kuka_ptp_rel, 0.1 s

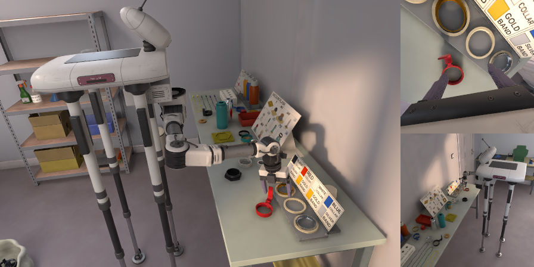R joints 96 88 -96 106 80 -76 -42, 631 -356 901, 16 -8 -98, 78 -60 18, 92. Torso joints 688. Base. Camera 256 -1209 1669, 7 88 -46, 99 -12 -8

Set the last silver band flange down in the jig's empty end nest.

PTP_REL {A1 1.14, A2 0.26, A3 -0.09, A4 5.51, A5 -2.31, A6 0.21, A7 0.13}
SET_torso({t1 -1.1})
